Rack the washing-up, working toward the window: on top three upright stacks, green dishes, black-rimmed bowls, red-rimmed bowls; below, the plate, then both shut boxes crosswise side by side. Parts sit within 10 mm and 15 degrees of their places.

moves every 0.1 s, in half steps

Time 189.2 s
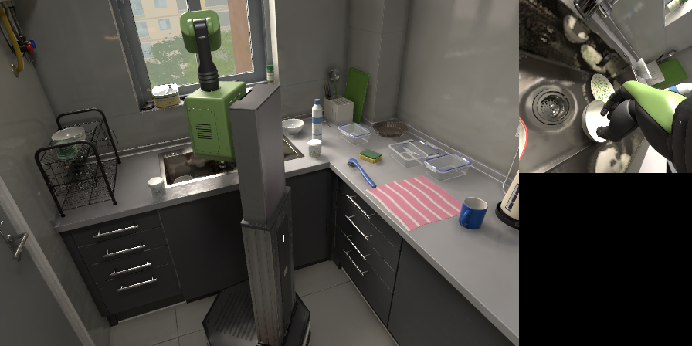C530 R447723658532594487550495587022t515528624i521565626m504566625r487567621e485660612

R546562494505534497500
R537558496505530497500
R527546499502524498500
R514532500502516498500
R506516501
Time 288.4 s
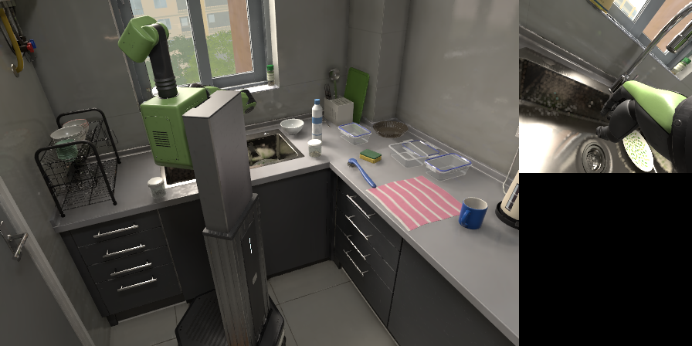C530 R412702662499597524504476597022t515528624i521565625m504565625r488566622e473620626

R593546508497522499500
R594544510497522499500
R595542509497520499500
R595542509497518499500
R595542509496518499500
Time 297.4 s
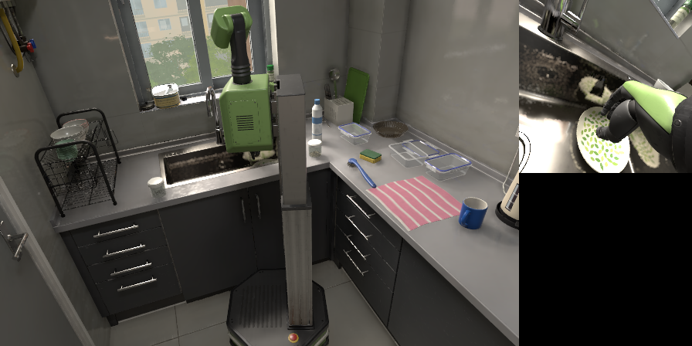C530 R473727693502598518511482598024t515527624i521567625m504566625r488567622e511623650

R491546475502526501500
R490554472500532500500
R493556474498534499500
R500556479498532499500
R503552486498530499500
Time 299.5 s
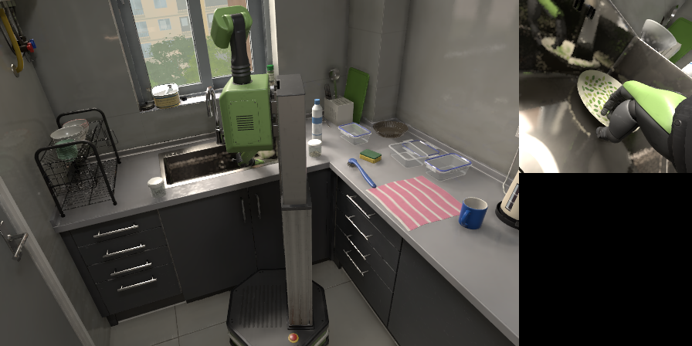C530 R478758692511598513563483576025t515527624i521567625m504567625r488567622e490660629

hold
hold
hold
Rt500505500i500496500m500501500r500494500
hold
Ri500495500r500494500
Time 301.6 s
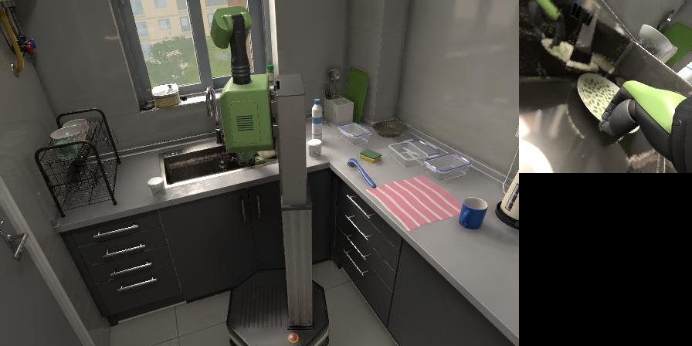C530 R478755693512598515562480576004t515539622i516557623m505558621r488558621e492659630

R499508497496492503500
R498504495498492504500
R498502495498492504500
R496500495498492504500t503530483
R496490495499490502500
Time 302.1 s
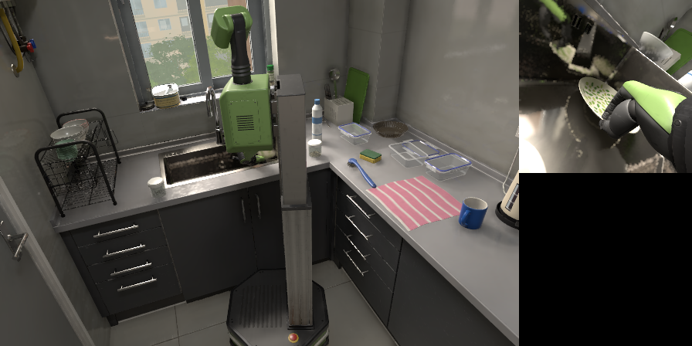C530 R479751693511598517556480580001t516542621i516558624m505559621r488557620e498656632

R496476495500488500500t503528484i504479490r499499500
R497454494505488498500t502527486i503477490m500496499r500498499
R497428494510488494500t500519492i504481493m500498501r500498500
R497408494515490492500t499516493i502482493
R498400495519494490500t498519491i497485494m500499500
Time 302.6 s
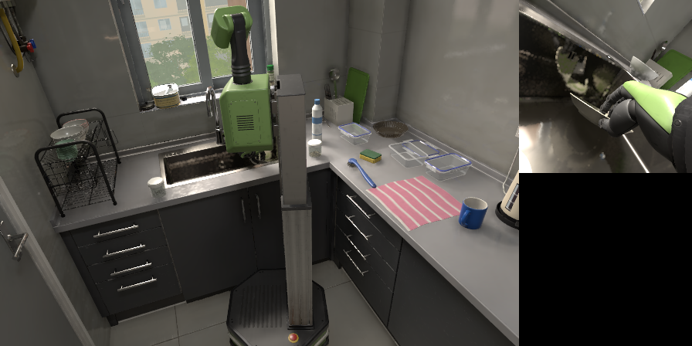C530 R478733692514595527546469583000t517542622i524555624m505558623r488558622e508645639

R498400495523498487500t499525487i495487494m500497498r500495498
R497406496523502487500t499518492i497489495m500498499
R497418496520502488500t500516493i498486494m500497498
R499438497516502491500t501519491i498481491m500495497
R501460498510502494500t502523488i498479489m500494496r501494498
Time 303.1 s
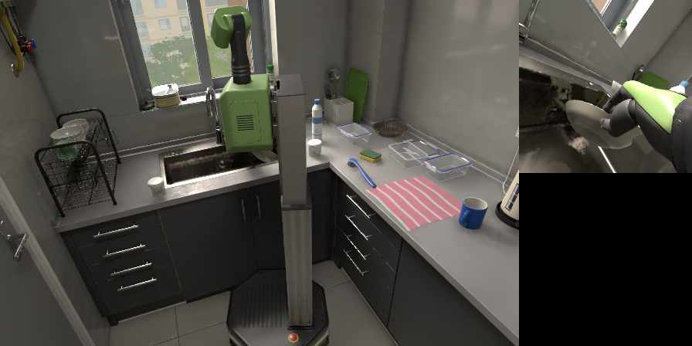C530 R478713692523587543543451576000t515544621i521557625m504558623r487557621e509633646

Rt502526485i498477488m500493496r501494498
hold
Rt502525486r501496498
hold
hold
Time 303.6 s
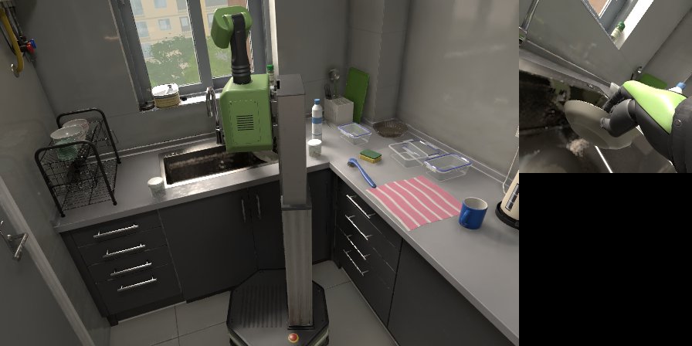C530 R478712692524587543543450576000t516545621i522557625m504558622r488558622e509632647

R500494500m501493496r501493497
R502494501501500498500
hold
hold
hold
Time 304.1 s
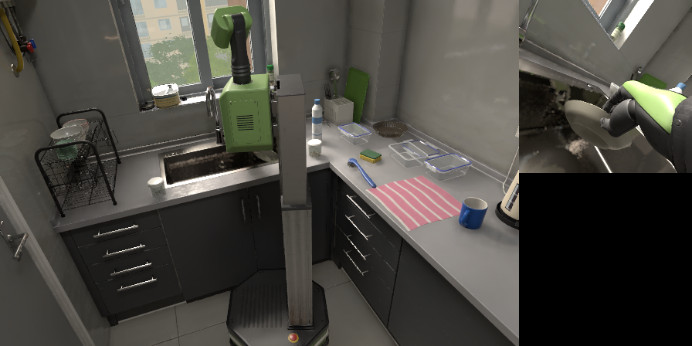C530 R479712692524587543543450576000t516545621i522557625m505558622r488557621e509632647

R489482494503496499500t501524487i497477488m500492496r500494498
R474468489503492499500
R456454481503486499500
R443442475504482497500m500492495r501497499
R434432467504478497500
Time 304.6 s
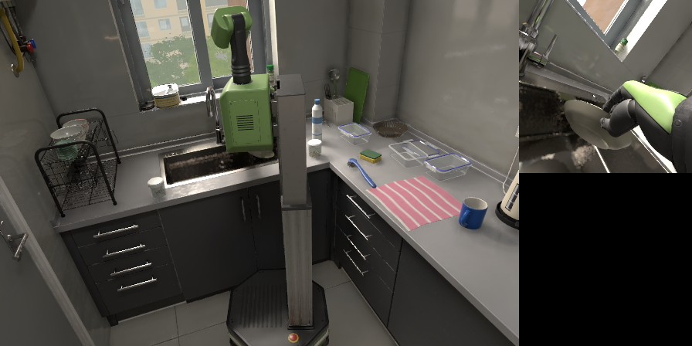C530 R468702688519586548533449579000t516545621i522557625m504558622r487557622e506627651

R430428465504476497500
R428428464504472497500
R428428464504470497500
R427430464503470499500t501523488r500496498
R426432461503470499500
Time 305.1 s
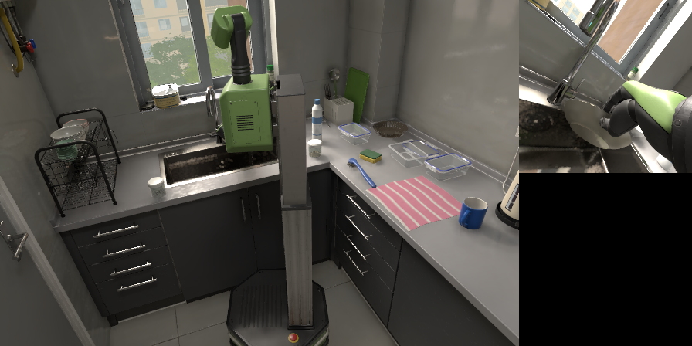C530 R448684678507585553511447584000t516545621i522557625m504558622r487558622e496615658

R427434459503468499500
R427436459503466499500
R426438456502468501500
R427440455502468501500m500491494r501495498
R425442454499468502500
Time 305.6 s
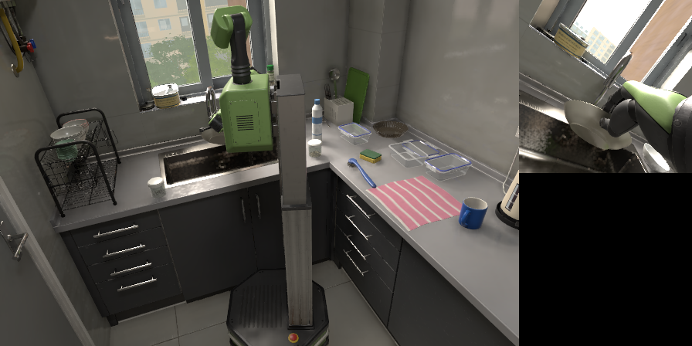C530 R427668666490584553485446583000t516544621i522557624m504558622r487557622e482604663

R422446454497468501500
R422448454496466503500t501522489i497476488
R422448454496466503500
R421452456496464503500
R425454458497462501500
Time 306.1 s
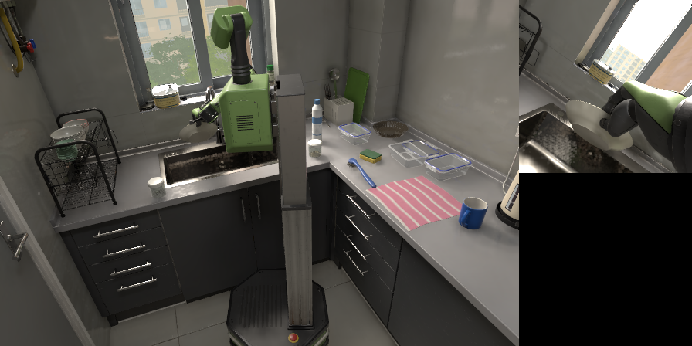C530 R405655654474586543460450577000t516544621i521557625m504558622r488556621e478602663

R430456461500462500500
R435458461503462499500
R439460461504462500500
R443464459504462502500
R448466457505462503500i498476487m501490494r500497499
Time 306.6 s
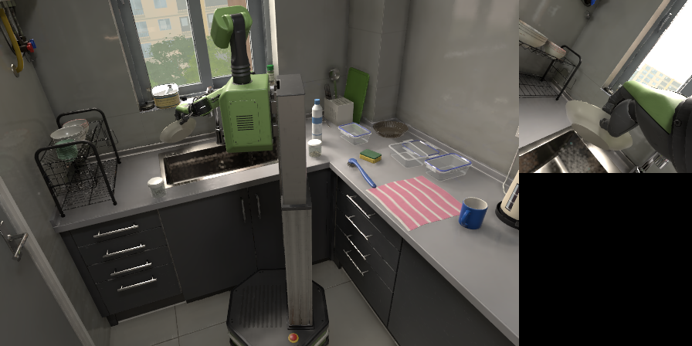C530 R388646643461586534437448558000t516544621i521557625m504558622r488556621e478608662

R452468454505462503500
R457472448506464505500
R462476444505464507500
R465480441505464507500r500498499
R470486437505462507500
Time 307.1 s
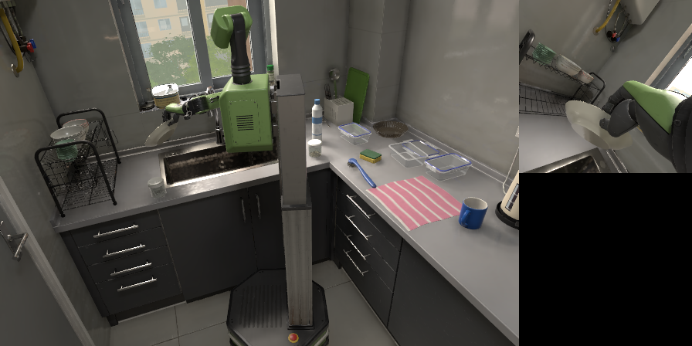C530 R378641629448582523424443531000t516544621i522557625m504557622r487557622e479620659

R476494433503462508500
R484500431503464508500
R493508428503464508500
R498514427502464510500
R508520425500464509500
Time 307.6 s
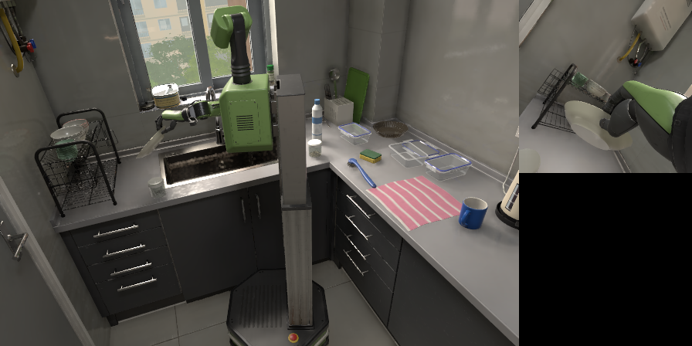C530 R375644610438578505422437504000t516544621i522556624m504557622r487557622e482634653

R517526425500464509500
R528532426498462508500
R537538429498462508500
R550542431498464508500i498475486m501489493r501497499
R562546433496466507500
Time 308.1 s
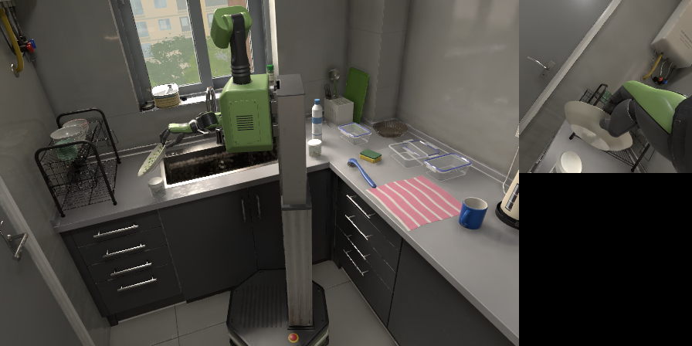C530 R385654590435574483429432479000t516544622i521557624m504557622r487557622e493642646

R572546436496468507500
R580544443496474507500
R585544450496482507500
R589546459496492507500
R586550471497506505500
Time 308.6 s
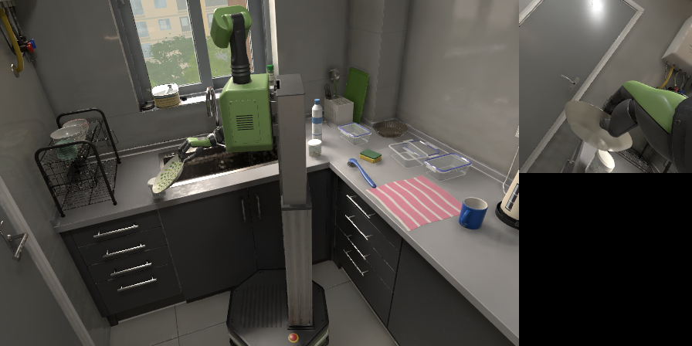C530 R406666577434569471438428470000t516544622i521556624m504557622r488556622e515644635

R576552484497518505500
R552550496496528503500
R527546505499530502500
R510536507499524502500
R502524505501516503500t502524488r500499499
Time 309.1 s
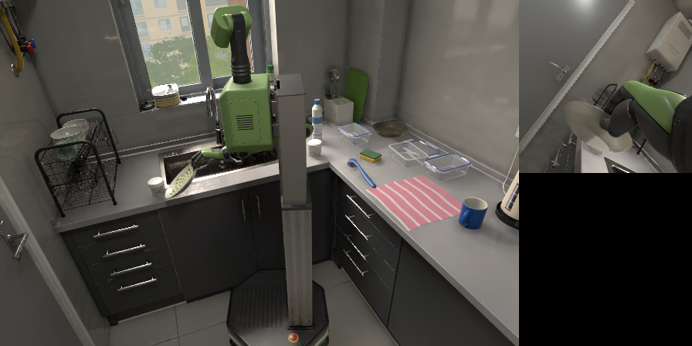C530 R416678578428568486434426486000t515543622i521556624m504557622r488556622e535648605

R499512502
hold
Rr501496499
R503496499498500504500
hold
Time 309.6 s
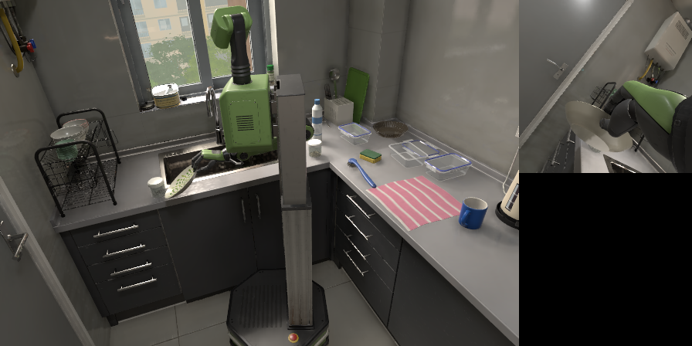C530 R415679578427567487434426487000t516543622i520556624m504557622r488556622e536650602

Rr500499500
R500496500
R500488500r499500500
R500476500501500503500e500478500
R501462498e500464500
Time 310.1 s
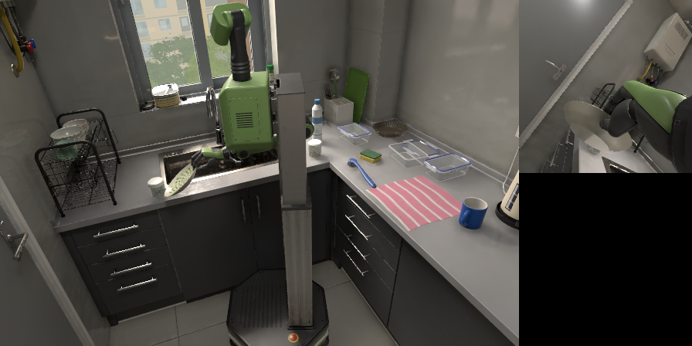C530 R415676578427567488434426487000t515543622i520556624m504557622r487557622e536647601

R501448498e502456501
R500440500e502454501
R502444501e502454501
R502450501e500454500
R501452503e500456500
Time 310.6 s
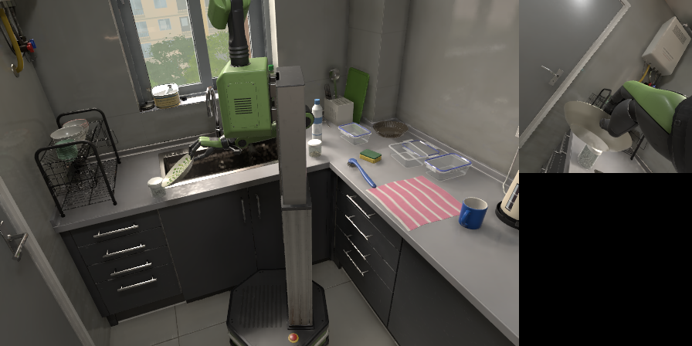C530 R415663578427567488434426487000t515543622i520556624m504557622r487557622e536635602

R501450503e500456500
R502454501e500456500
R504466502e501458498
R502482501
R500494500
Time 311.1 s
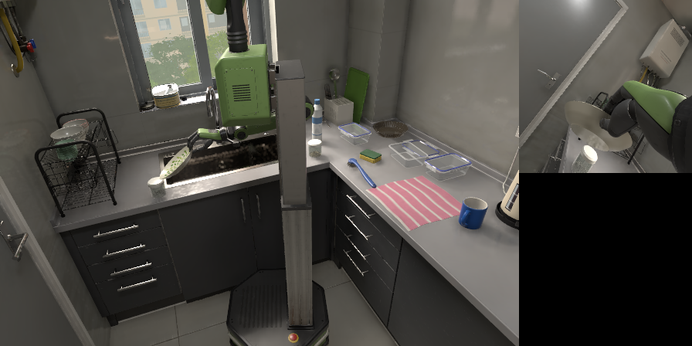C530 R415654578427567488434426487000t515543622i520556624m504557622r487557622e536624601

hold
hold
hold
hold
B500500507
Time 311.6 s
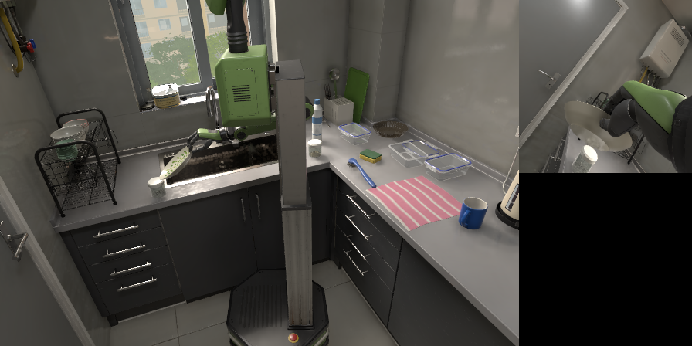C530 R415654578427567488434426487000t515543622i520556624m504557622r487557622e536624601

B500500521
B500500539
B500500554
B500500564
B500500567
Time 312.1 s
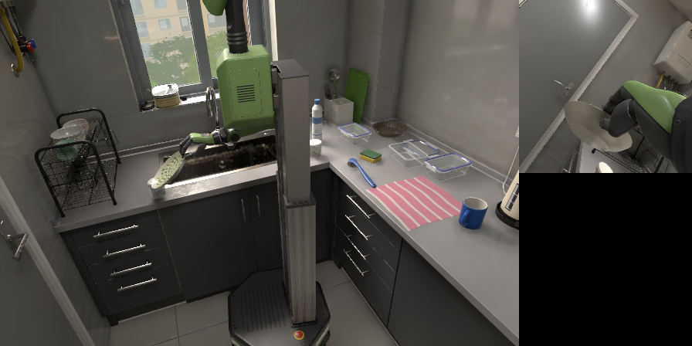C530 R409654564430567475438426476000t515543622i520556624m504557622r487557622e526624607

B500500565
B500500558
B500500546
B500500530
B501500513
